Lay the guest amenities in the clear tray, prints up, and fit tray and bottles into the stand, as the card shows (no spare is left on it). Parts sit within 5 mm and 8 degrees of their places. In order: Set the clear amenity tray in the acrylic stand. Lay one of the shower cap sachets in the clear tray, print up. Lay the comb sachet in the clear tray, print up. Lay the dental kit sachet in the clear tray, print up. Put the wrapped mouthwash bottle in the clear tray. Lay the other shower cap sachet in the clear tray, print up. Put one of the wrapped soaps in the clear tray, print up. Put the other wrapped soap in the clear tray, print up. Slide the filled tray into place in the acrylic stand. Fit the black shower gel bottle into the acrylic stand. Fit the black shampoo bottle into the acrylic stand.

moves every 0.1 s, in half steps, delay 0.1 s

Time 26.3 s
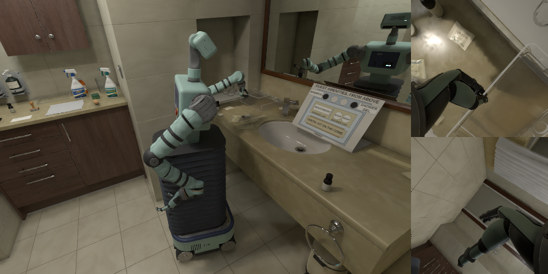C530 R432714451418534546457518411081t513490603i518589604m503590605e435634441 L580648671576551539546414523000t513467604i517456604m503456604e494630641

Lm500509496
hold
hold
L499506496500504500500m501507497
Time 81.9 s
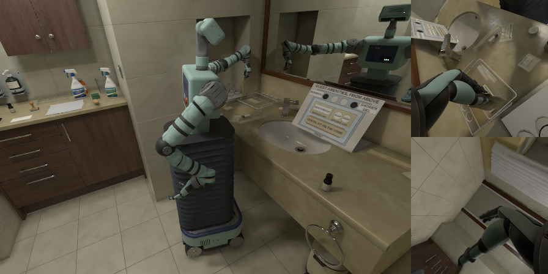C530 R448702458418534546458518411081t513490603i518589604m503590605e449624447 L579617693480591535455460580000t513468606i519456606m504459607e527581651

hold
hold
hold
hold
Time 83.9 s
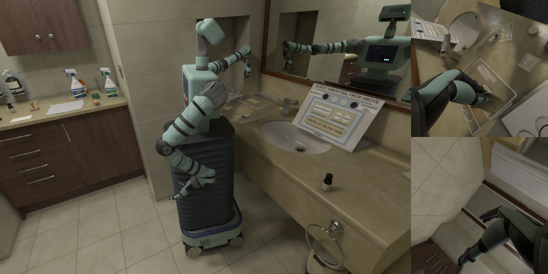C530 R448702458418534546458518411081t513490603i518589604m503590605e449624447 L579617693480592535455460580000t514468606i519455606m504460607e527581651

hold
hold
hold
hold
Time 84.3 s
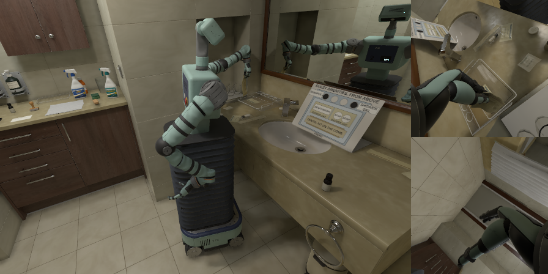C530 R448702458418534546458518411081t513490603i518589604m503590605e449624447 L579617693480592535455460580000t514468606i519455606m504460607e527581651

hold
hold
hold
hold
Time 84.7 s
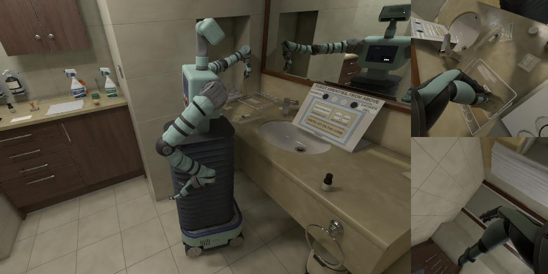C530 R448702458418534546458518411081t513490603i518589604m503590605e449624447 L579617693480592535455460580000t514467606i519455606m504460607e527581651

hold
hold
hold
hold
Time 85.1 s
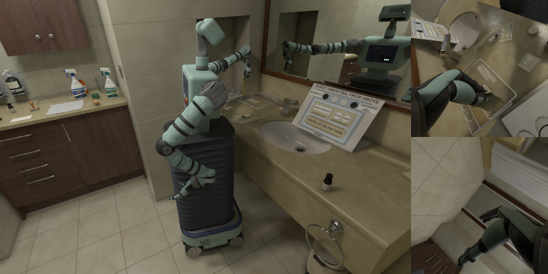C530 R448702458418534546458518411081t513490603i518589604m503590605e449624447 L579617693480592535455460580000t515467606i519455606m504460607e527581651

hold
hold
hold
hold
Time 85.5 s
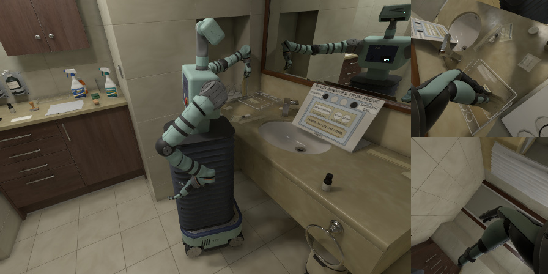C530 R448702458418534546458518411081t513490603i518589604m503590605e449624447 L579617693480592535455460580000t515468606i519455606m504460607e527581651

hold
hold
hold
hold
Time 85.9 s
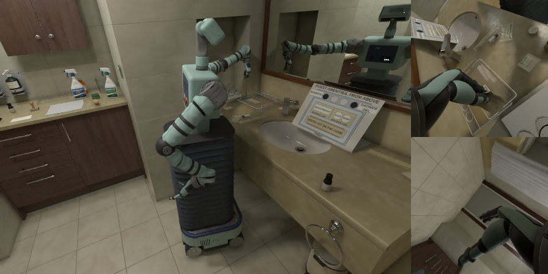C530 R448702458418534546458518411081t513490603i518589604m503590605e449624447 L579617693480592535455460580000t515468606i519455606m504461606e527581651

hold
hold
hold
hold
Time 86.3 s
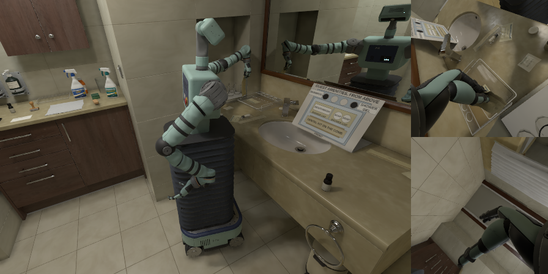C530 R448702458418534546458518411081t513490603i518589604m503590605e449624447 L579617693480592535455460580000t515467606i519455606m504461606e527581651

hold
hold
hold
hold
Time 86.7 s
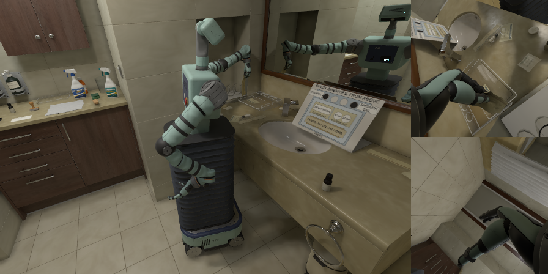C530 R448702458418534546458518411081t513490603i518589604m503590605e449624447 L579617693480592535455460580000t515467606i519455606m504461606e527581651

hold
hold
hold
hold
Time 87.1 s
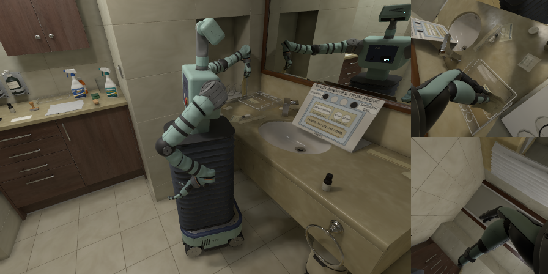C530 R448702458418534546458518411081t513490603i518589604m503590605e449624447 L579617693480592535455460580000t515467606i519455606m504461606e527581651

hold
hold
hold
hold
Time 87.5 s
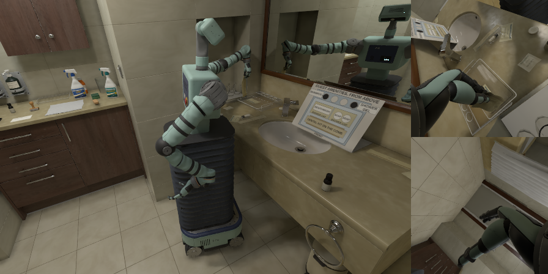C530 R448702458418534546458518411081t513490603i518589604m503590605e449624447 L579617693480592535455460580000t515467606i519455606m504461606e527581651

hold
hold
hold
hold
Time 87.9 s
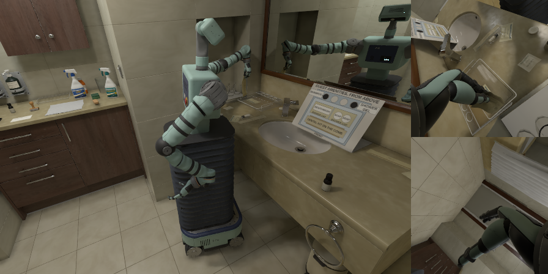C530 R448702458418534546458518411081t513490603i518589604m503590605e449624447 L579617693480592535455460580000t515468606i519455606m504461606e527581651

hold
hold
hold
hold
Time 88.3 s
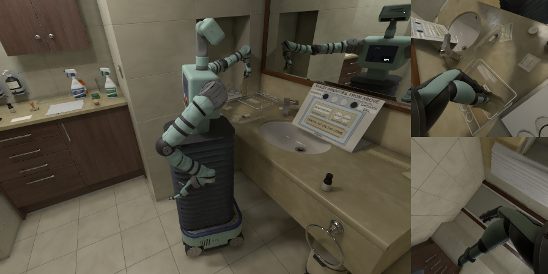C530 R448702458418534546458518411081t513490603i518589604m503590605e449624447 L579617693480592535455460580000t515468606i519455606m504461606e527581651

hold
hold
hold
hold
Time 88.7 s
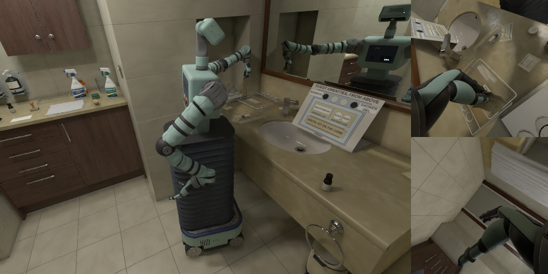C530 R448702458418534546458518411081t513490603i518589604m503590605e449624447 L579617693480592535455460580000t515468606i519455606m504461606e527581651

hold
hold
hold
hold
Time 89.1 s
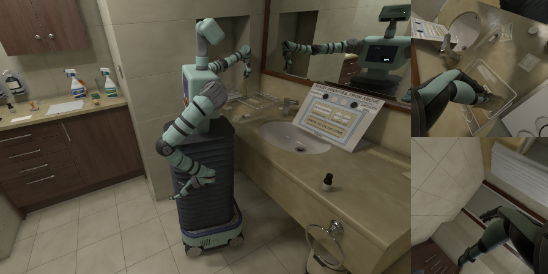C530 R448702458418534546458518411081t513490603i518589604m503590605e449624447 L579617693480592535455460580000t515468606i519455606m504460606e527581651

hold
hold
hold
hold
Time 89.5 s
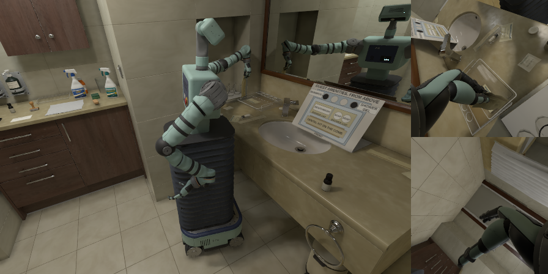C530 R448702458418534546458518411081t513490603i518589604m503590605e449624447 L579617693480592535455460580000t515468606i519455606m504460606e527581651

hold
hold
hold
hold
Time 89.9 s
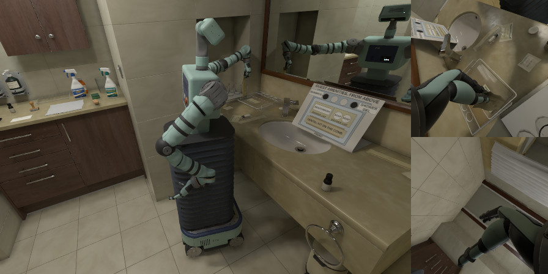C530 R448702458418534546458518411081t513490603i518589604m503590605e449624447 L579617693480592535455460580000t515468606i519455606m504461606e527581651

hold
hold
hold
hold
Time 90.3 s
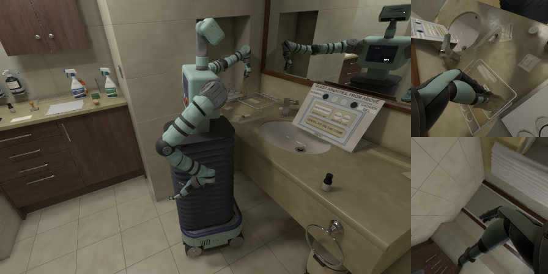C530 R448702458418534546458518411081t513490603i518589604m503590605e449624447 L579617693480592535455460580000t515468606i519455606m504461606e527581651

hold
hold
hold
hold
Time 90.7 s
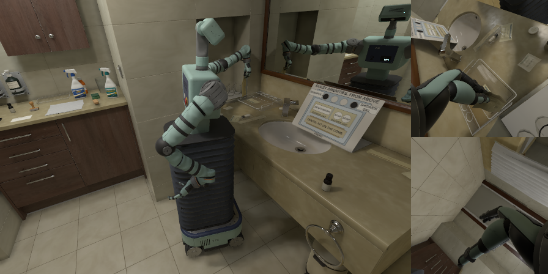C530 R448702458418534546458518411081t513490603i518589604m503590605e449624447 L579617693480592535455460580000t515468606i519455606m504461606e527581651

hold
hold
hold
hold
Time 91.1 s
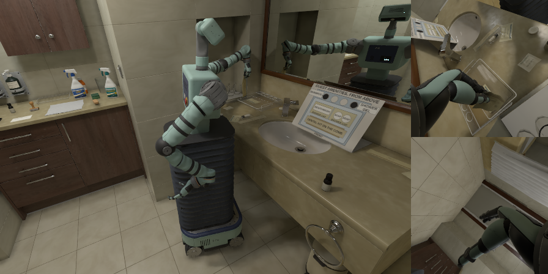C530 R448702458418534546458518411081t513490603i518589604m503590605e449624447 L579617693480592535455460580000t515468606i519454607m504461606e527581651

hold
hold
hold
hold
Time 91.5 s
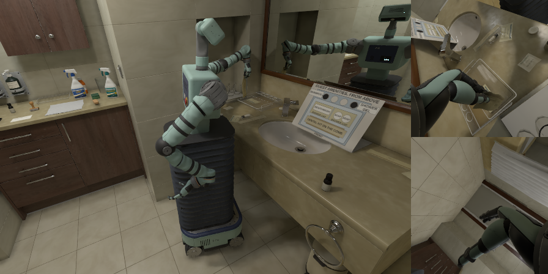C530 R448702458418534546458518411081t513490603i518589604m503590605e449624447 L579617693480592535455460580000t515468606i519454607m504461606e527581651

hold
hold
hold
hold
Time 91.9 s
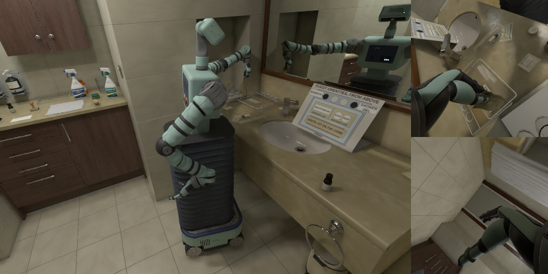C530 R448702458418534546458518411081t513490603i518589604m503590605e449624447 L579617693480592535455460580000t515467606i519454607m504461606e527581651

hold
hold
hold
hold
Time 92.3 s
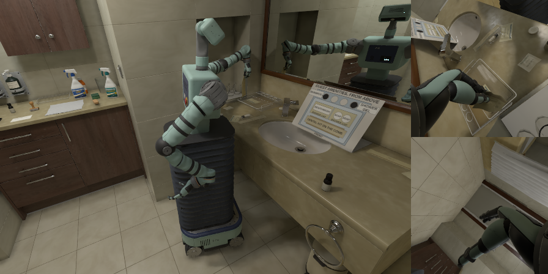C530 R448702458418534546458518411081t513490603i518589604m503590605e449624447 L579617693480592535455460580000t515467606i519454607m504461606e527581651

hold
hold
hold
hold
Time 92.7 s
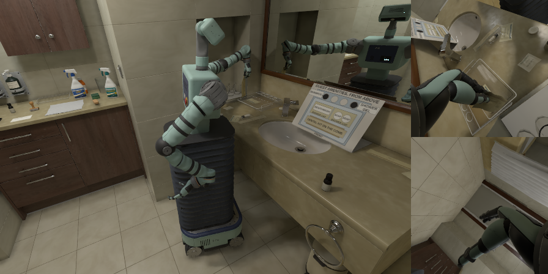C530 R448702458418534546458518411081t513490603i518589604m503590605e449624447 L579617693480592535455460580000t515468606i519454607m504461606e527581651

hold
hold
hold
hold
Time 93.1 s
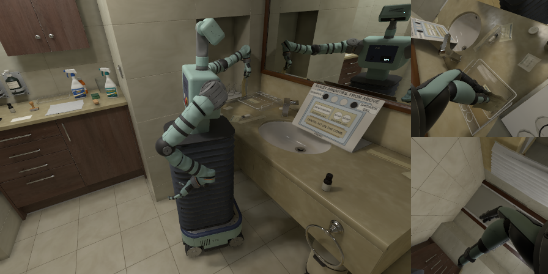C530 R448702458418534546458518411081t513490603i518589604m503590605e449624447 L579617693480592535455460580000t515468606i519454607m504461606e527581651

hold
L492496492499498506500
L486500488495496511500
L491512485494494509500
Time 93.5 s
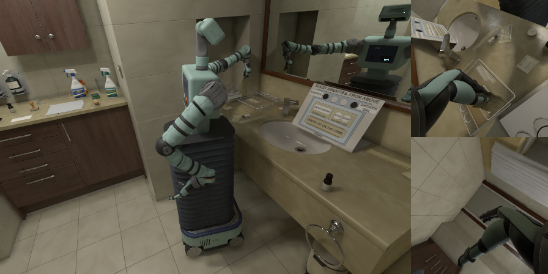C530 R448702458418534546458518411081t513490603i518589604m503590605e449624447 L577617693477591534455459580000t515468606i519454607m504461606e527582651

L500524482492496506500
L509534480493498502500
L516536477496498501500
L524532469497498503500
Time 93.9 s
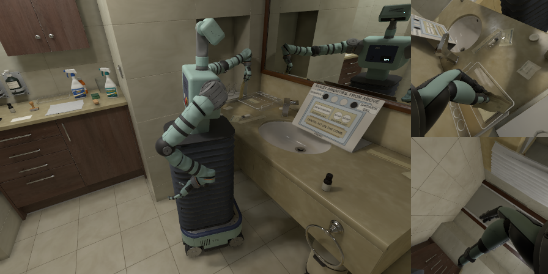C530 R448702458418534546458518411081t513490603i518589604m503590605e449624447 L578624689473592529455461580000t515467606i519454607m504460606e529584650

L531528458501498504500
L537526451504498507500
L537528450510498509500
L536532447516500510500
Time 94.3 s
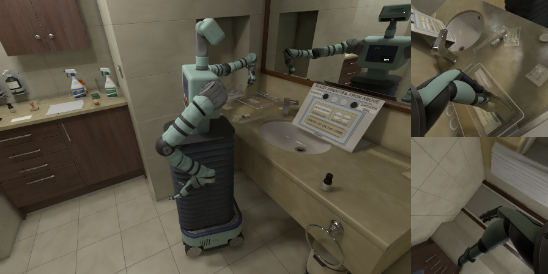C530 R448702458418534546458518411081t513490603i518589604m503590605e449624447 L585631680468590530456458579000t515467606i519454607m504461606e532588646

L531536448519500513500
L529540450521498514500
L529542451524500512500
L526548455526500513500
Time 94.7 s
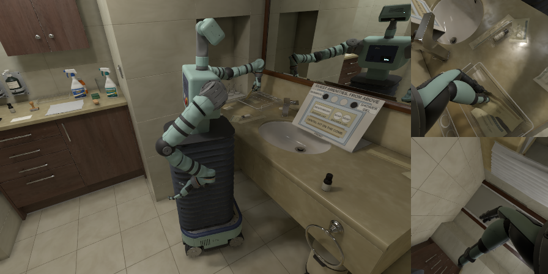C530 R448702458418534546458518411081t513490603i518589604m503590605e449624447 L592640669459580543460442571000t515467606i519454607m504461606e536595642

L521552458525500515500
L519552464523500514500
L516550469522500512500
L512542476517500508500
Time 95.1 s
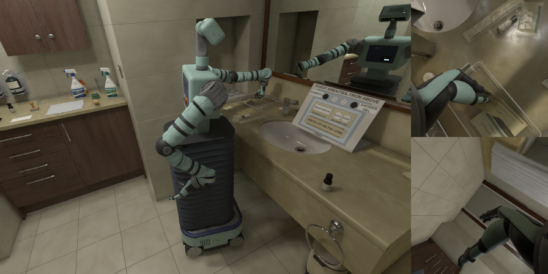C530 R448702458418534546458518411081t513490603i518589604m503590605e449624447 L597652661451566557468425558000t515468606i519454607m504461606e543600633

L508528485511500505500
L502514492
L499502498502502500500
hold
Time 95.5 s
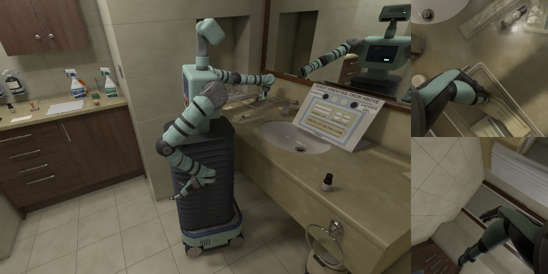C530 R448702458418534546458518411081t513490603i518589604m503590605e449624447 L598658659448560561470420553000t515468606i519454607m504461606e548601626

hold
hold
hold
hold
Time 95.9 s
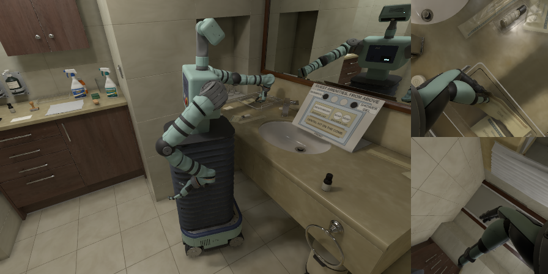C530 R448702458418534546458518411081t513490603i518589604m503590605e449624447 L598658659449559562471420553000t515468606i519454607m504461606e548601626

hold
hold
hold
L499498498490500491500t498492497i498506498m500501498
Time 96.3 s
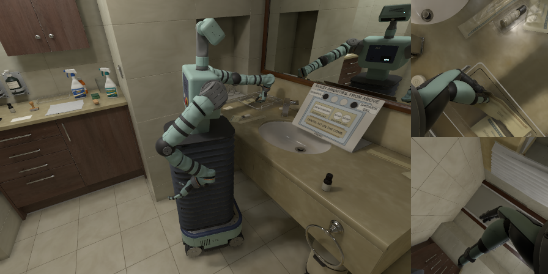C530 R448702458418534546458518411081t513490603i518589604m503590605e449624447 L598658659449560562471420553000t515468606i519454607m504460606e548601626

L499498496478500480500t498502499i499496500m499492500
L499498498469498474500t498513499i499486500m500482500
L497498497463500468500t499518499i500482499m500474501
L497500497459500465500i500484498m500482499
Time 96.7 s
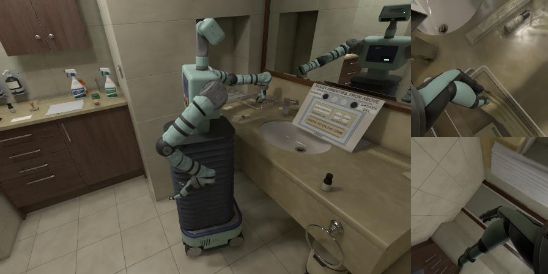C530 R448702458418534546458518411081t513490603i518589604m503590605e449624447 L599659658459577549460436566012t513473605i518449607m503449606e542604632

L499500498457500465500
L499500498457500465500
L497500497459500467500i500498500
L499494498459500467500
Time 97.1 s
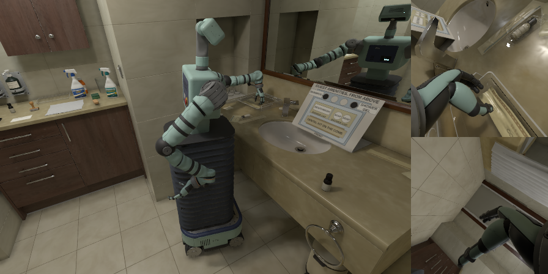C530 R448702458418534546458518411081t513490603i518589604m503590605e449624447 L599660656482596522448472581037t513486605i518436605m503436605e532609639

L496488501465500467500
L483478518486502466500
L469468542507504465500
L459472558518506461500
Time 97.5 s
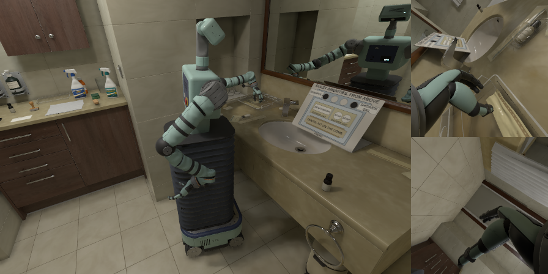C530 R448702458418534546458518411081t513490603i518589604m503590605e449624447 L598657659508600504446501584038t513487605i518435605m503436605e523613643

L453480567521508458500
L458486560520506462500
L470490544516504469500
L484494523508502483500
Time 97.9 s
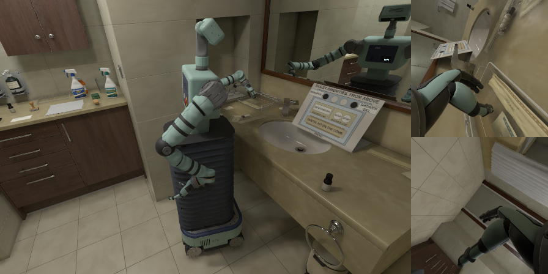C530 R448702458418534546458518411081t513490603i518589604m503590605e449624447 L590653673537591517450504587038t513487605i518435605m503436605e506618647

hold
L500496498502500500500
hold
L500498500500500500500
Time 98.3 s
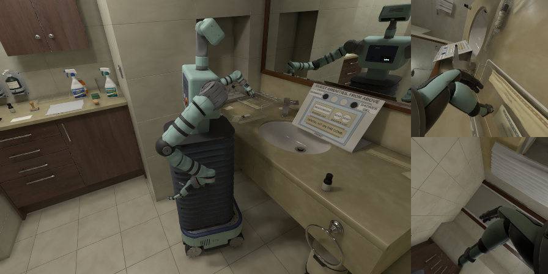C530 R448702458418534546458518411081t513490603i518589604m503590605e449624447 L589653675541589519451504587038t513487605i518435605m503436605e503619648

hold
L500496498
hold
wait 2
L502496499
